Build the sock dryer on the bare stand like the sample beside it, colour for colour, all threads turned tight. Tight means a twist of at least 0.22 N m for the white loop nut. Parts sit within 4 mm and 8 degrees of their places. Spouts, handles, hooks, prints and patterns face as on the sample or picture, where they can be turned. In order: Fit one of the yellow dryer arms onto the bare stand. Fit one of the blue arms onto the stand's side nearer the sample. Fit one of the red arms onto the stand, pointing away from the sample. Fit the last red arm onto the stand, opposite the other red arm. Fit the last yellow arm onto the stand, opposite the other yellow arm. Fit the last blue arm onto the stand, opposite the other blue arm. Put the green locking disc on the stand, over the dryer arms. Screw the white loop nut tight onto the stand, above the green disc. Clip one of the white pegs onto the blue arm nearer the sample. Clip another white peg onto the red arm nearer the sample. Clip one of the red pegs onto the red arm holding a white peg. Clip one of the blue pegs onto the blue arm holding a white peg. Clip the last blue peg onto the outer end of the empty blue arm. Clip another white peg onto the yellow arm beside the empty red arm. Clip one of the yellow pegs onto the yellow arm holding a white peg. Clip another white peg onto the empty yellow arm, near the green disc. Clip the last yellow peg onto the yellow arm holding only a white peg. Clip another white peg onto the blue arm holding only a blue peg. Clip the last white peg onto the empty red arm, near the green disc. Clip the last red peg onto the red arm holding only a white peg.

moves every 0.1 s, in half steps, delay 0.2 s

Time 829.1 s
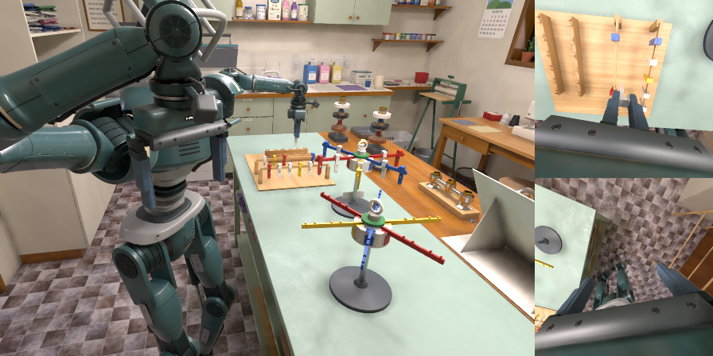C526 R469557359500600500432500426110e404536339 L531612600501600501492502400016e456556595

L517434380499578502500
L517436380499582502500
L518436382500584500500
L517440386500584500500
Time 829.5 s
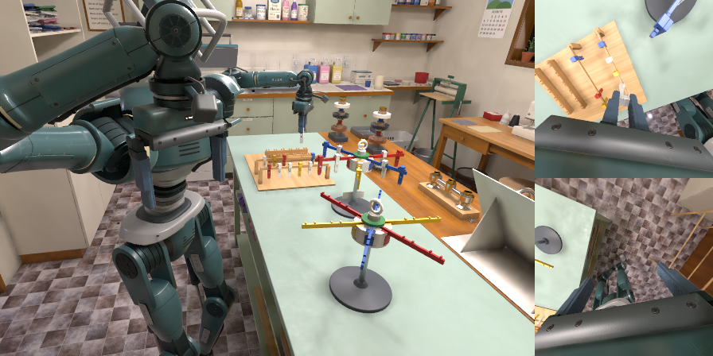C526 R468557359500600500432500426110e404535339 L534600578501600502445502416016e462556595

L515452392498582501500
L515466394499584502500
L514484396499584502500
L514496396500584500500
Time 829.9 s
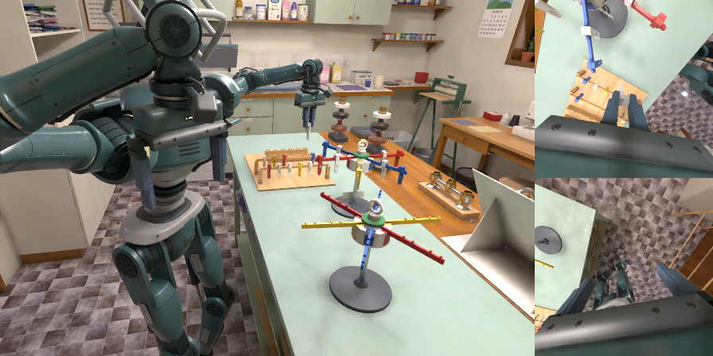C526 R468557359500600500432500426110e404535339 L537589555501600501407502464016e477557593

L511500397498584499500
L511500399498584501500
L513502400499582502500
Re500500500 L513502400500582500500e584502450
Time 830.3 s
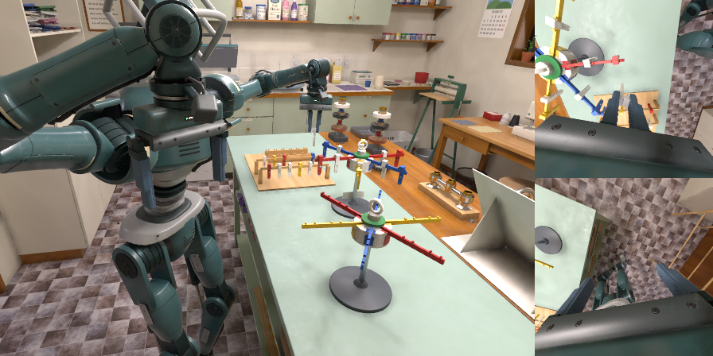C526 R468557359500600500432500426110e404535339 L540589533501600501403501524016e493558586

L513500400500584500500e579498444
L513498400500584500500e576498439
L511502397500584500500
L512504395500584500500
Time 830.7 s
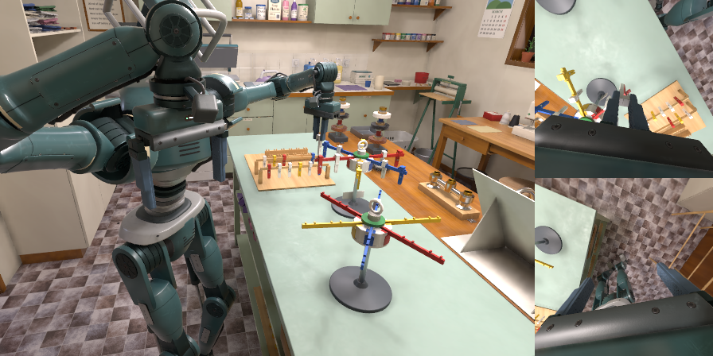C526 R468557359500600500432500426110e404535339 L542589512501600501435500576016e511559574

L513504393500584500500e564490419
L513504391498584499500e556472416
L512502389498584499500e551472411
L513504385500582500500e547482403
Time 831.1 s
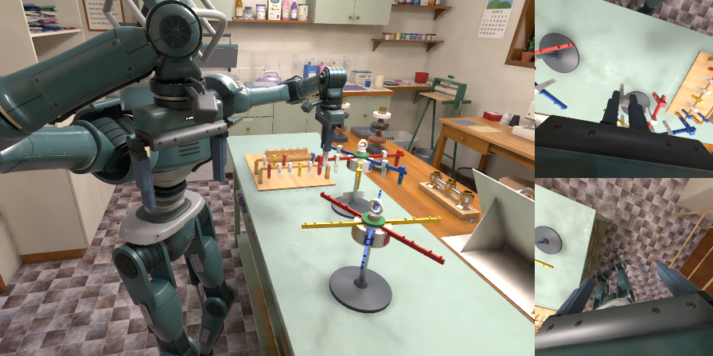C526 R469557359500600500432500426110e404535339 L545590489501600500491500600016e525557557

L513506379500584500500
L514506373500584500500e534482383
L514508373498578499500e524476384
L514514381498568499500e515488392
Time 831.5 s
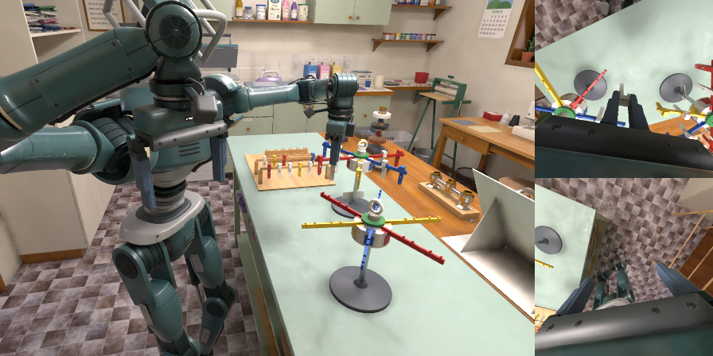C526 R469557359500600500432500426110e404535339 L547591463500600501549499587016e533553534

L509516411498548499500e507502419
L507514442498530499500
L504510472498514499500
hold
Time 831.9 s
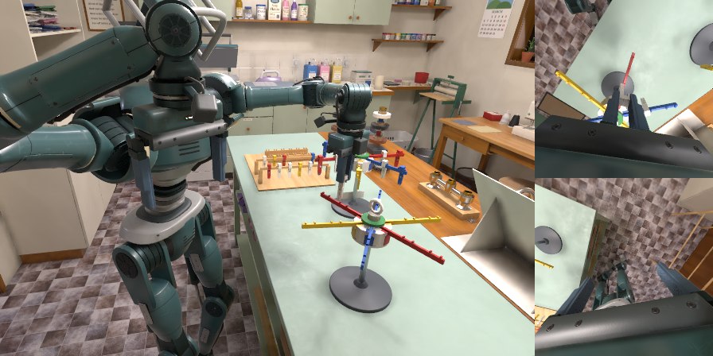C526 R469557359500600500432500426110e404535338 L549594444500600500578500563016e535552516

L499500502500500500500
hold
L502504501
L504518501
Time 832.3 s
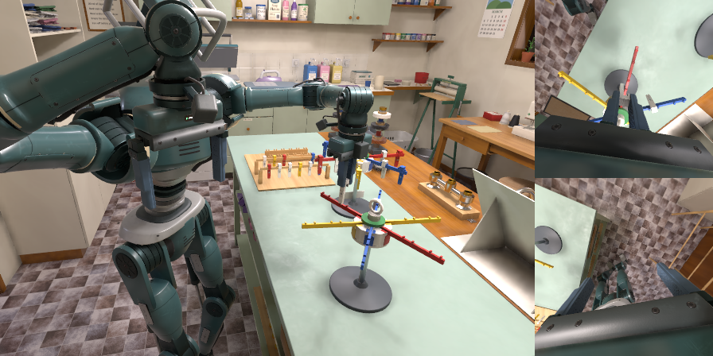C526 R469557359500600500432500426110e404535338 L549594443501600500579500561016e535552515

L506536502
L507548504
L507552504
L505546504
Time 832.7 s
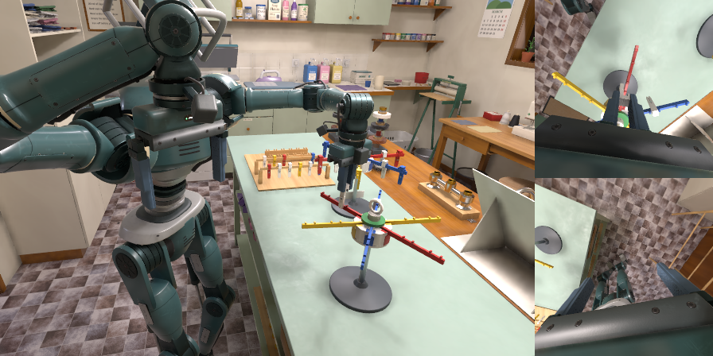C526 R469557359500600500432500426110e404535338 L550600443500600500579500561016e536555515

L503534503
L501526502
L500522500
L500518500
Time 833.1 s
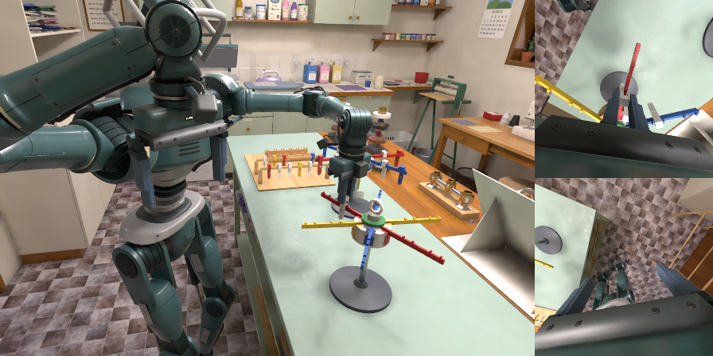C526 R469557359500600500432500426110e404535338 L551608444500600500579500561016e536559516

L500518500
L500520500
L501520498
L501516498
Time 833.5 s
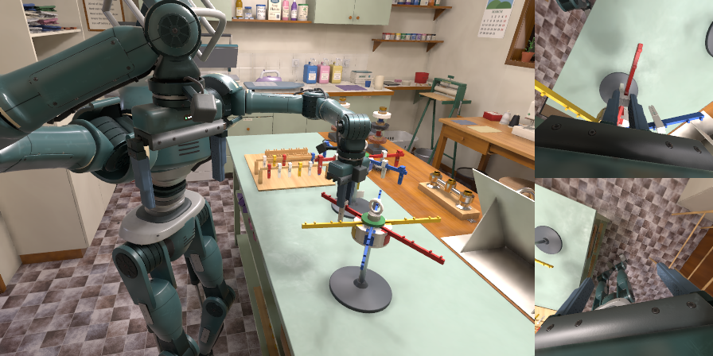C526 R468557359500600500432500426110e404535338 L551611444501600500579500561016e536560516

hold
hold
L500508500501502502511
L500502500
L501496498500500500500
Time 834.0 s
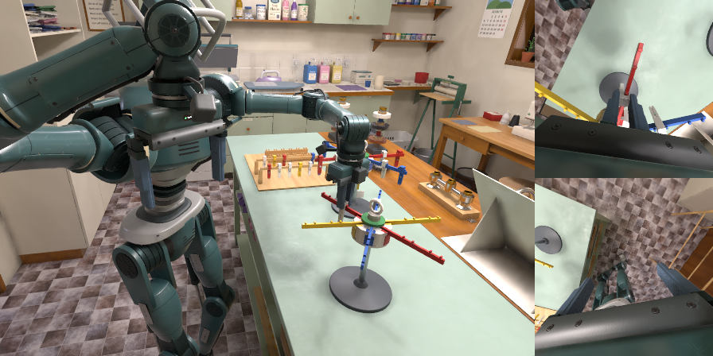C526 R468557359500600500432500426110e404535338 L551612444500600500579500561021e536561516

hold
hold
hold
hold
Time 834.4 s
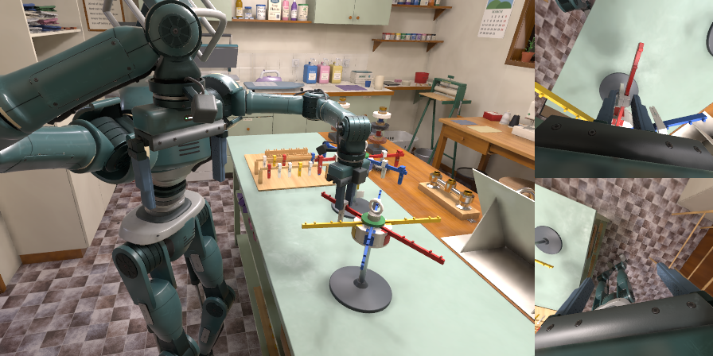C526 R468557359500600500432500426110e404535338 L551611443500600500579500561027e536560516

hold
hold
L499478502
L501456504500498500500
L499448516500492500500
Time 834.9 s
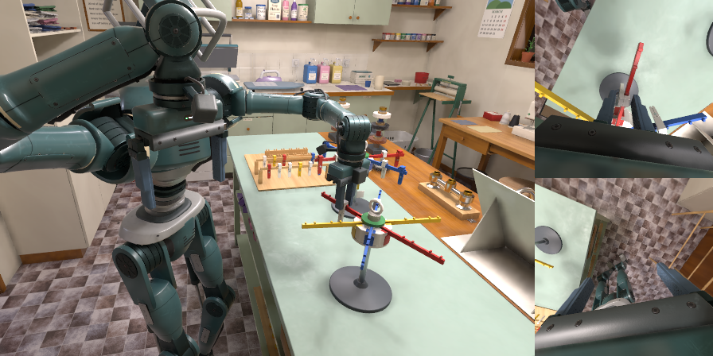C526 R469557359500600500432500426110e404535338 L551610444500600500579500561027e536560516

L498456537500482500505
L495474574500462500500
L492490606500442500500
L491500624500426500500
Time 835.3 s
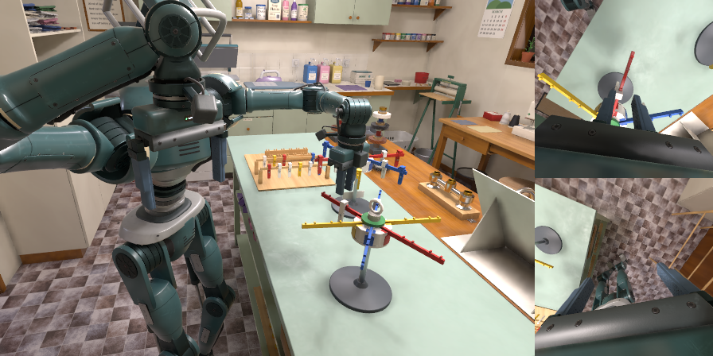C526 R468557359500600500432500426110e404535338 L551601452501600500570500572032e535556524

L491502631499418502500
L489502628499414502500
L488502619500416500500
L488502613502416501500e442496600
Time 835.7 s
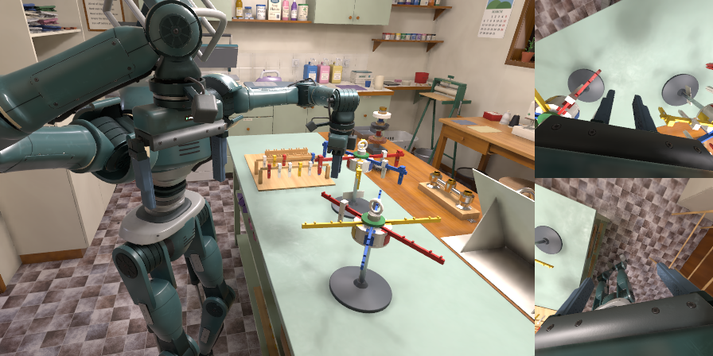C526 R469557359500600500432500426110e404535338 L549601478501600499520501598032e529557550

L488502611502414501500
L487500607500416500500
L485500606500414500500
L485502602499416502500
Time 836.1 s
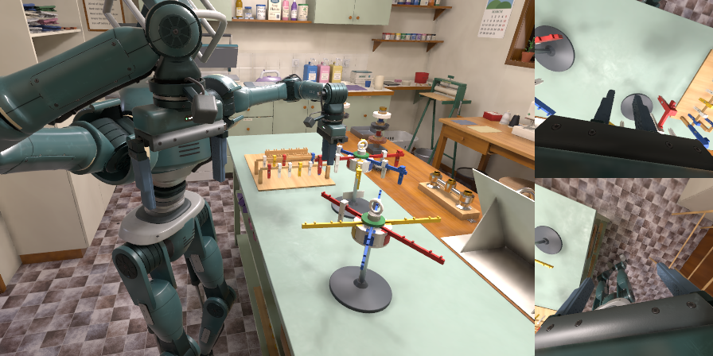C526 R469557359500600500432500426110e404536339 L546601502502600500459501591032e515557569

L483502599501416502500
L483500599502414501500
L481500599502414501500
L479502598500416500500
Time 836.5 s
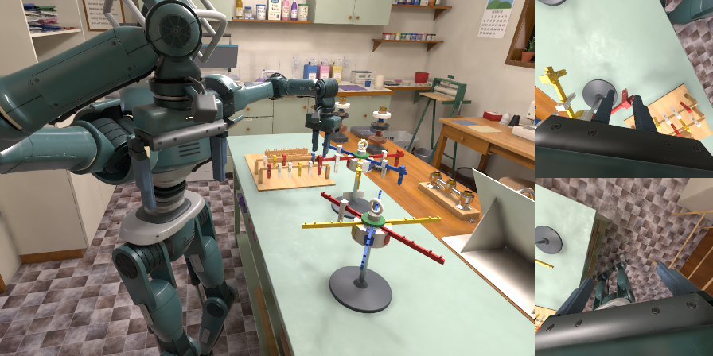C526 R469557359500600500432500426110e404536339 L543601523501600500413501550032e499559583

L479502598500416500500
L479500600501416498500
L477502600502416501500
Re500498500 L475514601502416501500e420508518
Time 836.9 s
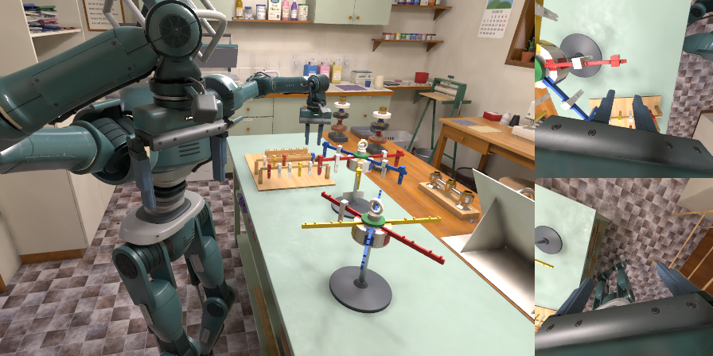C526 R469557359500600500432500426110e404536339 L538601545501600500401501490032e481560591

L472526602500416500500e419510514
L471548604500416500500e421506508
L468566607500416500500e422500504
L468574607500418500500e434502499
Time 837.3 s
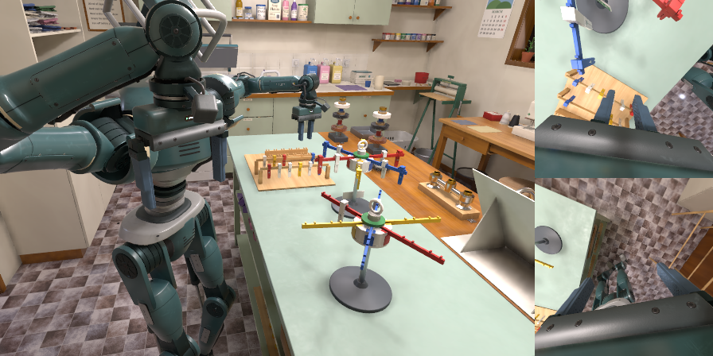C526 R468557359500600500432500426110e404535339 L532609569500600501430501428032e464561595

L466576609502420501500e442502498
L466576609502424499500e451502496
L464576608501428498500e462508495
L465574606500434500500e474510497
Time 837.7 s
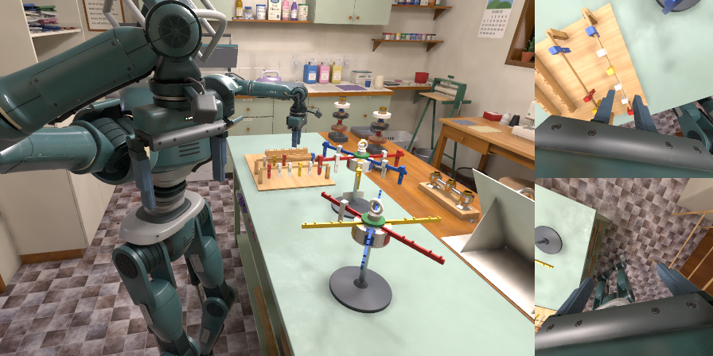C526 R469557359500600500432500426110e404536339 L526623589500600501474501403032e452561595

L467568597500442500500e486508498
L476554576502458501500e492508498
L483534551502474501500
L493516525501486498500
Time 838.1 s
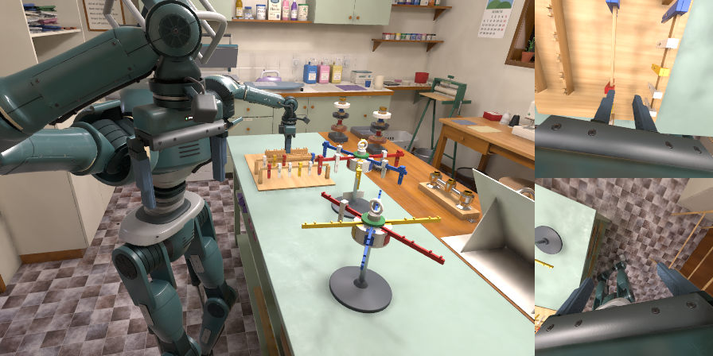C526 R469557359500600500432500426110e404536339 L519637609500600500516500401032e448564594

L498506508
hold
hold
hold
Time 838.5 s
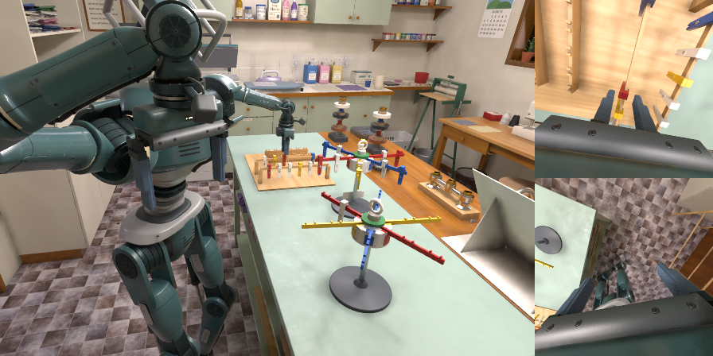C526 R468557359500600500432500426110e404536339 L518640613501600500523500403032e448564594

L498516499
L496532499499502502500
L498534499
L500526500
L500514500
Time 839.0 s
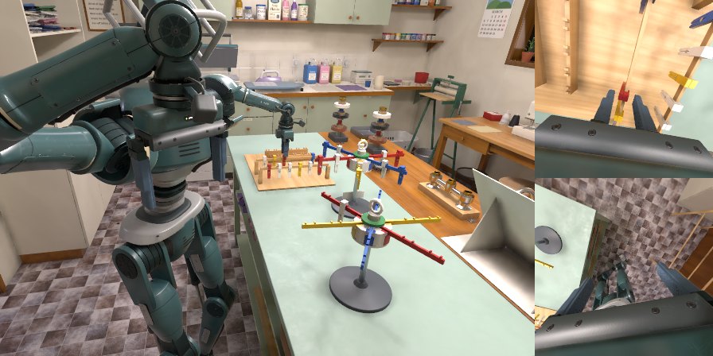C526 R468557359500600500432500426110e404536339 L517644613500600500522500402032e450565594

hold
hold
L500500500502500501468
hold
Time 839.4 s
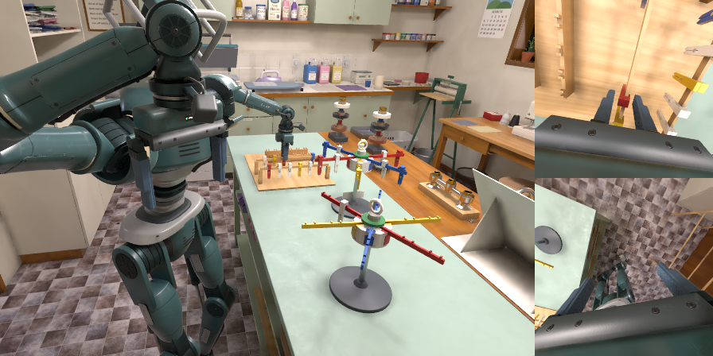C526 R469557359500600500432500426110e404535339 L517646613500600500522500402032e450565594

L500500500500500500500
hold
hold
hold
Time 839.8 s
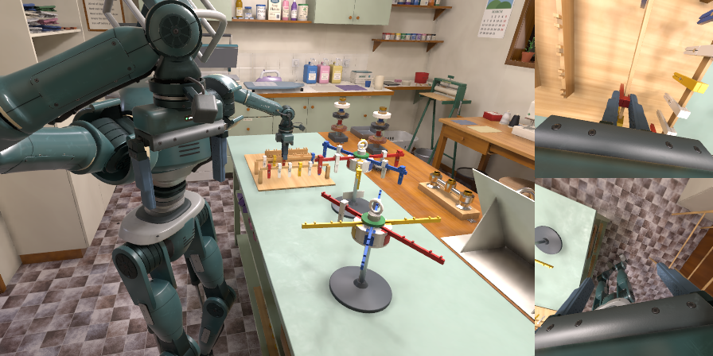C526 R469557359500600500432500426110e404535339 L517646612500600501522501402016e450565594

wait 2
L499478502e488500499
L499452504e486498498
L498418506e478486498
L501396502500502500500e480476498
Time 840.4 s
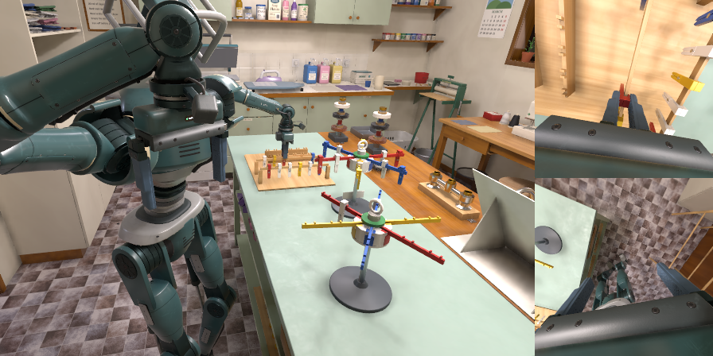C526 R469557359500600500432500426110e404535339 L517642613500600501522501402016e448565594

L504400487500508500500e485480500
L514410467500518500500e496482501
L524428438499536502500e510490503
L537434411499556502500e524494505
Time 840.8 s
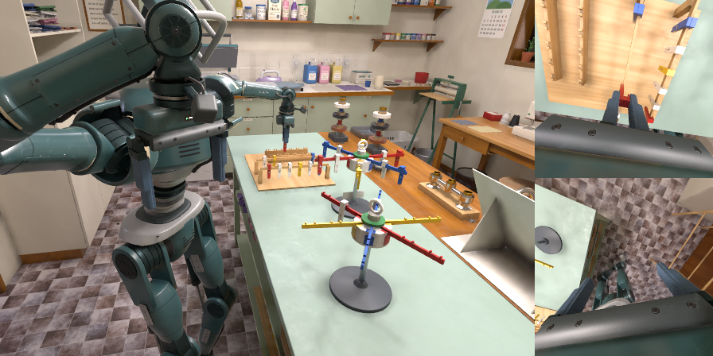C526 R468557359500600500432500426110e404536339 L518621610500600501516501401016e446561594

L542436393499568502500e536496506
L541436389499576502500
L538438390498580499500
L537440396498582499500
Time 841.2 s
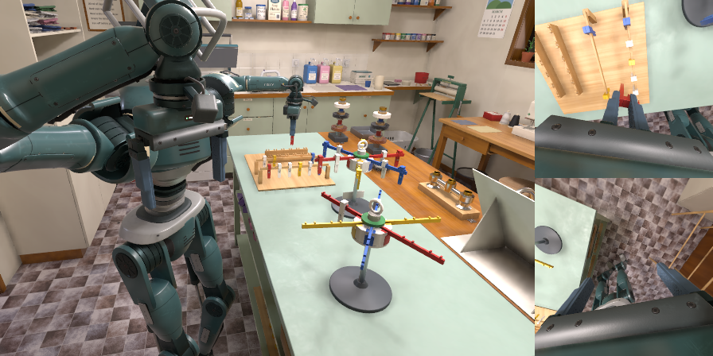C526 R469557359500600500432500426110e404535338 L527606587500600502463502407016e452559595

L534440398498584501500e569504499
L531444401499582502500e579506494
L529450402500582500500
L526460405498582499500
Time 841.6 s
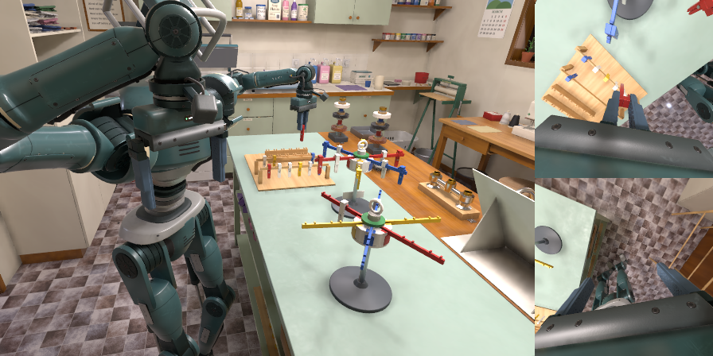C526 R469557359500600500432500426110e404535339 L534594566500600501416501445016e467559594

L523476409498582501500
L520490410499582502500
L518498409500582500500
L515502406498584499500
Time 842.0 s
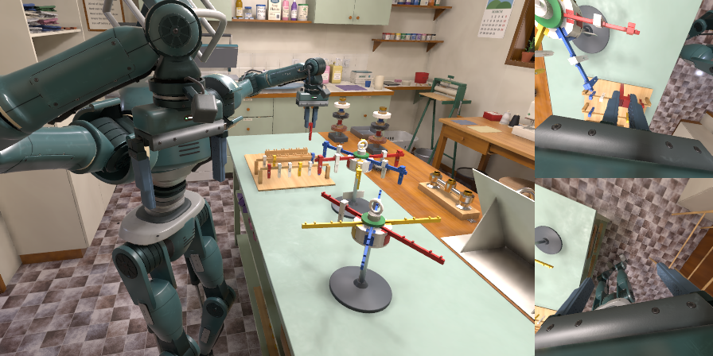C526 R469557359500600500432500426110e404535339 L538589549500600501400500495016e482558591

L512502408498582501500
L512500410498582499500
L509500411498582499500
L508500409500584500500e568494453
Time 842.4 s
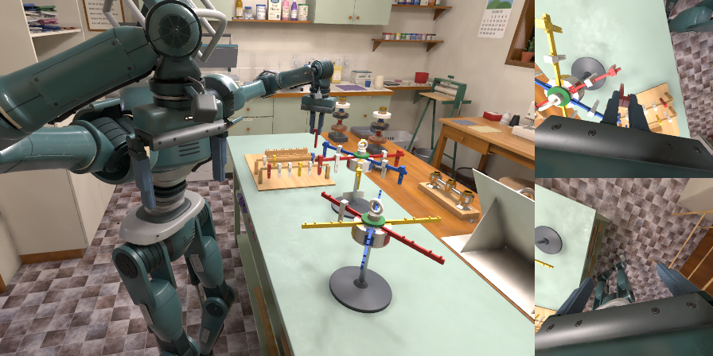C526 R469557359500600500432500426110e404535339 L541589529500600500415500553016e497558584

L504500407500584500500e568490447
L504500407500582500500
L501502404500582500500
L500504402498580499500
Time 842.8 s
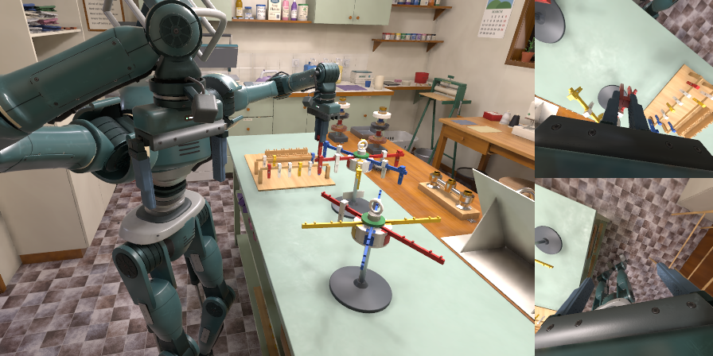C526 R468557359500600500432500426110e404535339 L542589509500600501462500592016e512557573

L497506395498582499500
L496504393498584499500e558496415
L494504386500584500500e552478409
L493508383500582500500e547480405
